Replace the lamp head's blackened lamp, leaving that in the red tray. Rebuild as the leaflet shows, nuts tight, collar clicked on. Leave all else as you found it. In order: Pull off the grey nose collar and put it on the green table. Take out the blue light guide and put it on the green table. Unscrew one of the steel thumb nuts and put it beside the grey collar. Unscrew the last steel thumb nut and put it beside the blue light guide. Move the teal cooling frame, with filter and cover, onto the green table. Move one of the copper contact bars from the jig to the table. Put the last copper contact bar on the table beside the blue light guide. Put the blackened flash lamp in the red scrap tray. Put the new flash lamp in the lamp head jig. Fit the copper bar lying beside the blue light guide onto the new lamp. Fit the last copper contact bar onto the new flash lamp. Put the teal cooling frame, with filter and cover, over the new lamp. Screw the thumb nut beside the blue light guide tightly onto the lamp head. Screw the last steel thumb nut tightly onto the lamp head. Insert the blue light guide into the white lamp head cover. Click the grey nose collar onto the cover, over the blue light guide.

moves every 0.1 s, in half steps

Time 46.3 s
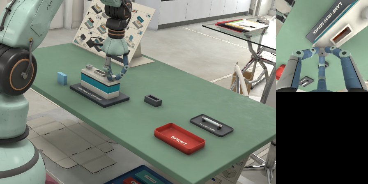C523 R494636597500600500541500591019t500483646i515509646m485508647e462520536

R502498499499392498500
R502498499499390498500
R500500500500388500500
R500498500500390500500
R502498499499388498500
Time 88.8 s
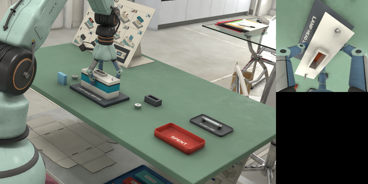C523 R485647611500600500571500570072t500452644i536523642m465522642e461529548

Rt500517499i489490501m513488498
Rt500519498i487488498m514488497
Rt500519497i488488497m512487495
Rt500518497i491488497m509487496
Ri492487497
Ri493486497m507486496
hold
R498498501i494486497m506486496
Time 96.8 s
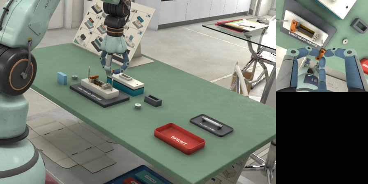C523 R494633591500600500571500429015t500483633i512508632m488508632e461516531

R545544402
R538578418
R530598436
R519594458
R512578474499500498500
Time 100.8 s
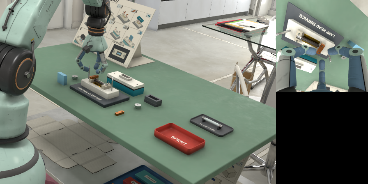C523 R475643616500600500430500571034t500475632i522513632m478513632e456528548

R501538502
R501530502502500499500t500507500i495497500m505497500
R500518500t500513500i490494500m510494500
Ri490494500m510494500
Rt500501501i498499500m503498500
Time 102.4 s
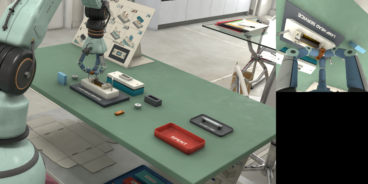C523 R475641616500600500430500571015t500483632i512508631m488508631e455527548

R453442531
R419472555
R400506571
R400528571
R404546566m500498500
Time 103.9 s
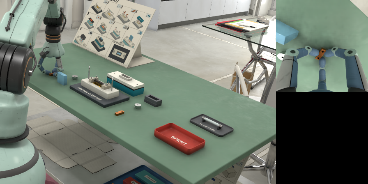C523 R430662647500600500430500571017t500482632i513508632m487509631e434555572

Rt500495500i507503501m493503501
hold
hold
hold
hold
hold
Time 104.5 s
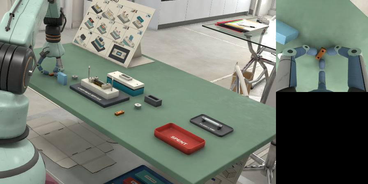C523 R430661647500600500430500571031t500477632i520512633m480512632e434555571

R500468500
R500436500
R499422498
R500428500
R500456500
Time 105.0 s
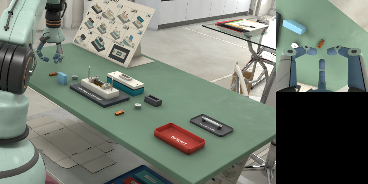C523 R430646647500600501430500571031t500477632i520512633m480512632e434547568

R500486500
hold
hold
hold
Rt500493506i506503506m494503506
Rt500476514i521513514m479512514
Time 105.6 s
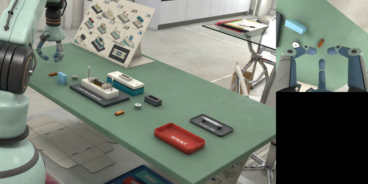C523 R430645647500600500430500571037t500473636i523513636m477513636e434547567

Rt500460515i536521515m464521515
Rt500454509i543525508m457525508
Rt500464501i533519501m467519501
Rt500479498
hold
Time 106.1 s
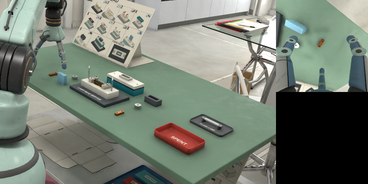C523 R430645647500600500430500571142t500420647i570541647m430540647e434547567

hold
R521484485500520500500t500505500i495497500m505497500
R541470471500540500500t500515500i489494500m510494500
R554470462500548500500t500512500m510495500
R560478457498550501500t500509499i492495499m509495499
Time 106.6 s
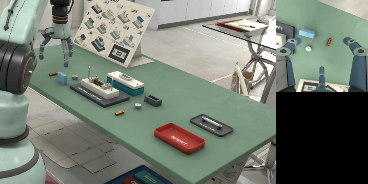C523 R438640642500600500449500586125t500431647i562536647m438536647e438540563

R560482457498550501500t500505499i492495499m509495499
R562482456500550500500i491494500m509494500
R562482456500548500500t500505500i490494500m510494500
R560484457499548498500t500506500i490494500m511494500
R560484457497550500500t500508500i490494500m510494500
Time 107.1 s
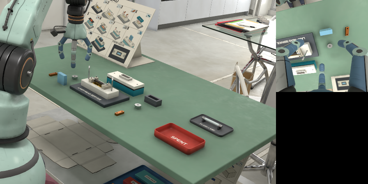C523 R456635629500600500498500600097t500439647i547527647m454527647e446530554

R560484457498550501500t500508500i490494500m510494500
R563482457500550500500t500508500i490494500m510494500
R563482457500548500500t500508500i490494500m511494500
R560484457499548498500t500508500i489494500m511494500
R560486457499548498500t500511500i489494500m511494500
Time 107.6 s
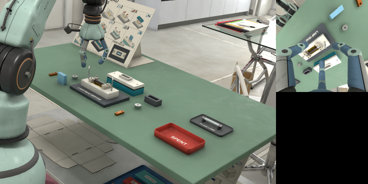C523 R473630617500600500543500590066t500452647i533519647m468518647e453524545

R560494457500550500500t500512500i489494500m511494500
R556510458500548500500t500512500i489494500m511494500
R536536475500536500500t500512500i489494500m510494500
R517556489497524500500t500512500i495497500m505497500
R506540498t500512500i496497500m504498500
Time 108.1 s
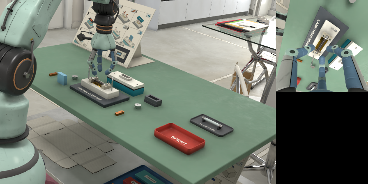C523 R483638609500600499571501570033t500471647i519511647m481511647e458524543

Rt500509500i499499500m501499500
R500500500502500499500t500504498i491495496m509495496
Rt500504500i499500500m501500500
Rt500506498i492496497m507496497
Rt500513495i486492492m514492492
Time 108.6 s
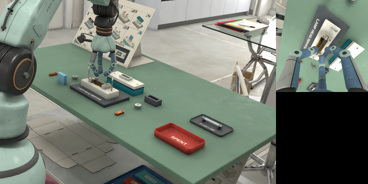C523 R483638610500600500571500570017t500481645i513508645m487508645e458524543

Rt500501500i499499500m501499500
Rt500497502i507504503m493504503
hold
hold
hold
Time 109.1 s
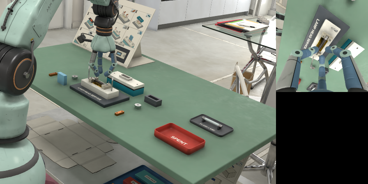C523 R483638610501600500571500570023t500480646i517510646m483510646e458524543

hold
hold
R499520498
R499540498501500502500
R500542500
R500534500t500504500i496498500m504498500
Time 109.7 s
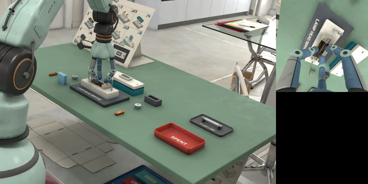C523 R483646609500600500571500570024t500480646i517510647m483510646e459527546

R500518500
R500506500t500504500i496497500m504498500
Rt500504500i495497500m504497500
Rt500504500m504497500
Rt500499500i495497500m504497500
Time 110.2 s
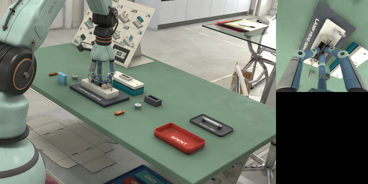C523 R483647609500600500571500570014t500485647i512508648m488508647e460528547

Rt500502499i497498498m502498498
Rt500505498i494495496m506496496
hold
Ri495496497
Rt500505498
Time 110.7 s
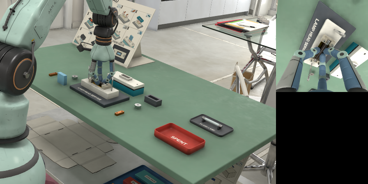C523 R483647609500600500571500570009t500485647i509507646m491507645e460528547

hold
hold
R500482500
R500458500
R500432497
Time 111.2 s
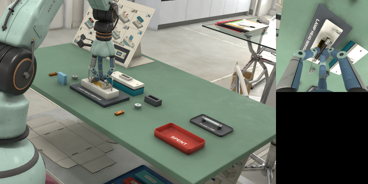C523 R483641609500600500571500570008t500486647i508507645m492507645e459526545

R508420491
R536432462
R564460430
R580484409
R586502404
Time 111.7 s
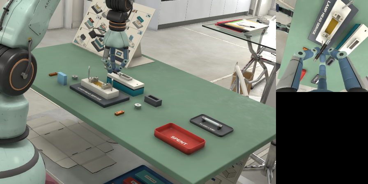C523 R497629593500600501571500570008t500486647i508507645m492507645e460517532

R586512404
R586518404
R585520405
R585524405
R586526404
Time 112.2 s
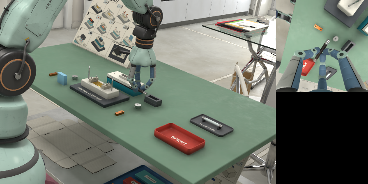C523 R520634567499600501571500570008t500486647i508507645m492507645e469516523

R586526407
R586526407
R585526405497500497500
R585526405
R583526406
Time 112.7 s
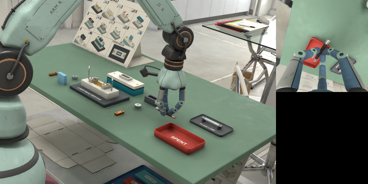C523 R543641541500600501571500570008t500486647i508507645m492507645e481520516

R569530424
R550532447
R526522472
hold
hold
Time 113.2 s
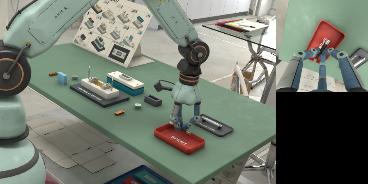C523 R552646531500600500571500570008t500486647i508507645m492507645e490525513

hold
R501522502
R501544502
R501548502
R500540500
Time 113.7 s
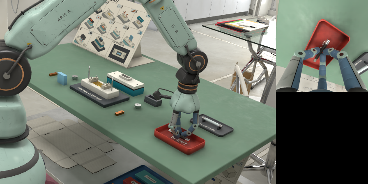C523 R552655531500600500571500570008t500486647i508507645m492507645e493529514

R500522500t500502498i501498499m499498499
Rt500498500i505500501m495501501
Rt500496500i509502502m492502502
Ri509503502m492503502
Rt500497500
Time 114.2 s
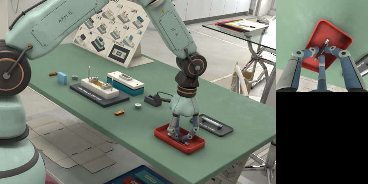C523 R552656531500600500571500570020t500482647i515509647m485509646e494531515

Rt500499500i502501500
hold
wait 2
R500476500
R504452505t500498500i502501500m499501500
R526452528
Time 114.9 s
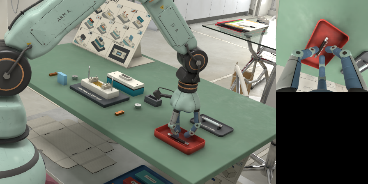C523 R553651532500600500571500570023t500481647i517509647m483510647e492528514

R550464557
R570482577m499500500
R579496588
R583500589
R581502586
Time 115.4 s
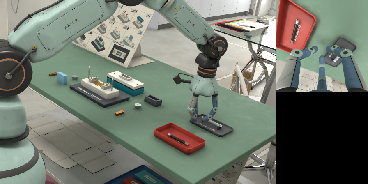C523 R571646552500600500571501570026t500479647i518510647m482510647e500543522

R573502580
R560502568
R535500538
hold
hold
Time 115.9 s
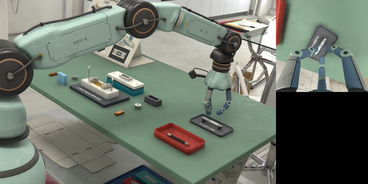C523 R584647565500600500571500570026t500479647i518510647m482510647e508563528

hold
R508520494
R511538488
R509544489
R505534496t500505500i495497500m505497500
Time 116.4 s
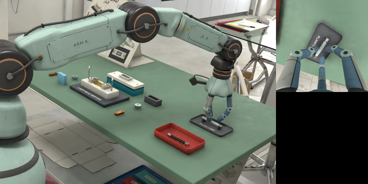C523 R585653564500600500571500570026t500479647i518510647m482510647e509566527

R500520500
Rt500505500m505497500
R500500500t500505500i495497500m505497500
Rt500503500i495497500m505497500
Rt500500499i495497499m505497499
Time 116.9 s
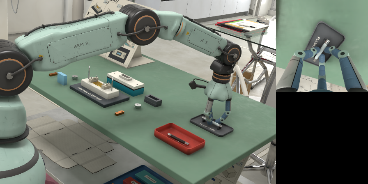C523 R585655564500600500571500570014t500484648i513507648m488507648e510567528

Rt500504498i496497497m504497497
R500502500t500506497i495497496m505496496
Rm504497497
Rt500507498m504497498
hold
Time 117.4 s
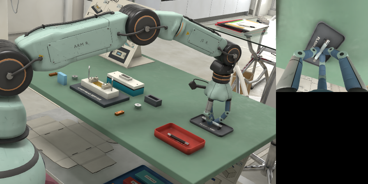C523 R585656564500600500571500570008t500485647i508507645m492506645e510568528

Ri498497499
hold
R500498500
R500488500
R496476501
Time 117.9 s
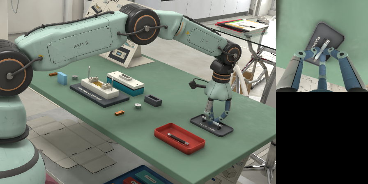C523 R585655564500600500571500570008t500485647i508507645m492507646e510567527

R478456511
R453442522
R420450536
R394462548
R380470554
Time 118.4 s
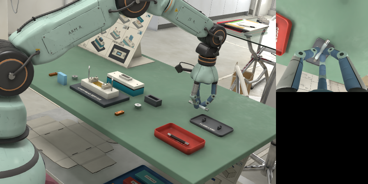C523 R569643571501600500571499570008t500485647i508507645m492507645e499547530

R378472553
R378472553500500503500
R380470554
R382470555
R383472554
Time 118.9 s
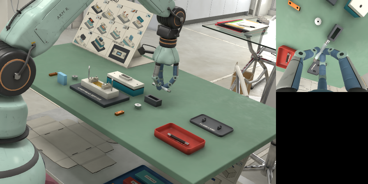C523 R536635586501600500571499570008t500485647i508507645m492507645e480529534

R382474552
R379474555
R380480554
R379486555
R379490555
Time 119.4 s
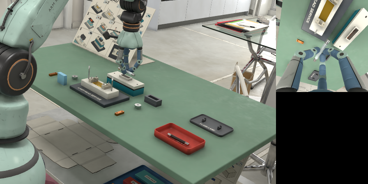C523 R507629599501600500571500570008t500485647i508507645m492507645e464521536

R383500554
R411536541
R442574528
R473578512
R493562504
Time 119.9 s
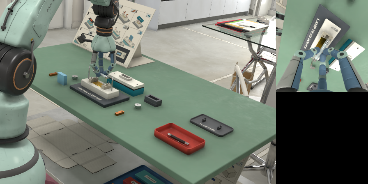C523 R483640610500600499571500570008t500485647i508507645m492507645e459525544

R500532500
hold
R500500500
hold
hold
R500502500500502500500
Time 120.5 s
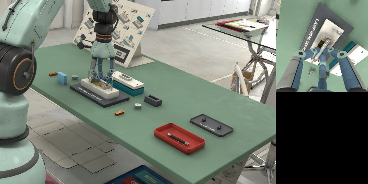C523 R483645610500600500571500570008t500485647i508507645m492507645e459527546

R500504500
R500506500499502498500
R500506500
R500506500
R500506500
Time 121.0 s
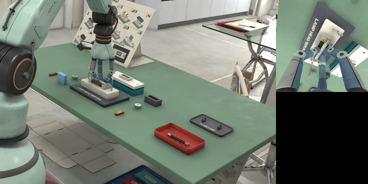C523 R483646610501600499572500569008t500485647i508507645m492507645e459528547

R500506500
R500506500
hold
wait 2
Rt500503498i500498499m499498499
Rt500499499i505501501m495501501
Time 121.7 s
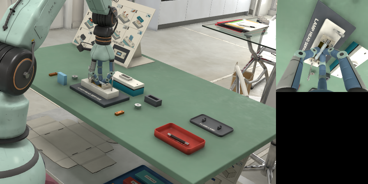C523 R483647610501600499572500569008t500485647i508507645m492507645e460528547

Rt500496499i508503501m492502501
Ri508503501m491503501
Rt500497500i507502501m492502501
Ri503501500m497501500
hold
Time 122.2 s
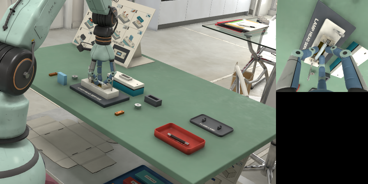C523 R483647610501600499572500569022t500481647i516510646m483509646e460528547

R500494500i501500501
R500468500
R500438500
R499422498
R499426498
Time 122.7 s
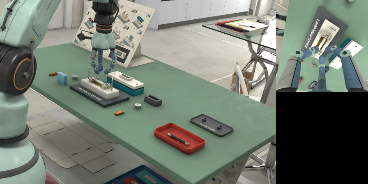C523 R483634610501600500572500569023t500481647i517510647m483509646e458523542

R500454500
hold
R501500502
R500500500
hold
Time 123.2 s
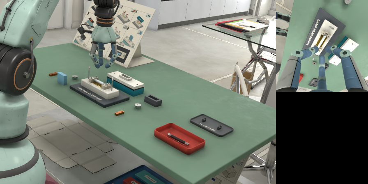C523 R483630609501600499572500569023t500481647i517510647m483509646e457521540

Rt500491503i507504502m492505503
Rt500471506i525514505m475515506
Rt500451503i543525503m457525504
Rt500450498i546527498m454526498
Rt500464494i533520494m467519494
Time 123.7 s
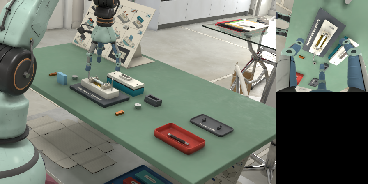C523 R483630609501600499572500569124t500429650i560535651m440535651e457521540

hold
Ri507504497
hold
hold
R476492518500478500500t500506500i495497500m505497500
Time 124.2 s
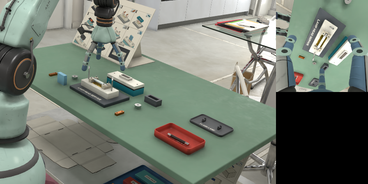C523 R482630610501600499571500571142t500418647i571541647m429541647e457521540

R448484538500456500500t500513500i490494500m511494500
R431490548500446500500i490494500m510494500
R428500551500444500500t500509500i491494500m509495500
R424504553501442502500t500506500i490494500m510494500
R424506553501442502500t500505500i490494500m510494500
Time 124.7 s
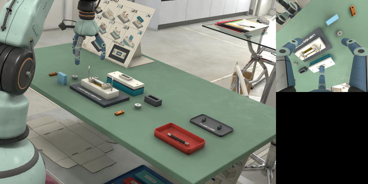C523 R463629623501600500526500597113t500434647i555532647m445532647e450524547

R424506553500442500500t500505500i490495500m510495500
R426510552500444500500t500506500i490495500m510495500
R425520550501444502500t500507500i490494500m510494500
R428528551501444502500t500508500i490494500m510494500
R430536551500442500500t500509499i490494496m510494495
